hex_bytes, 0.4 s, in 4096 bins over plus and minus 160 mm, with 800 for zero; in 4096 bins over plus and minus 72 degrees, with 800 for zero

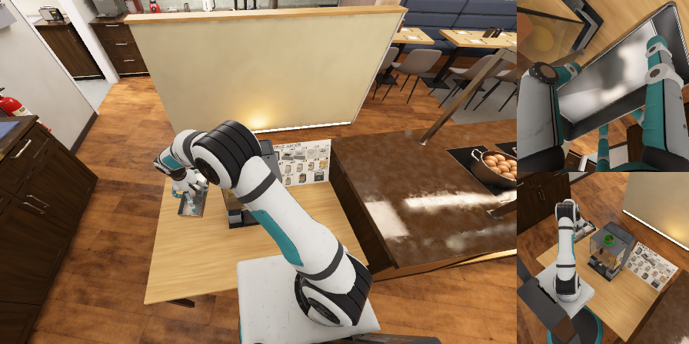R -302 749 489, 4 98 18, -100 2 7, 100, tips 0 -64 146, 95 -31 143, 31 45 146, -31 46 147, -97 -31 142. Base. Head -9 52. Camera 1112, 0 78 62, 100 0 0

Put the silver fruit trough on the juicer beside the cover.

41C6D14D282B7C498E75B8008008008008008008008008007F17FC7F4800800800800800800800800
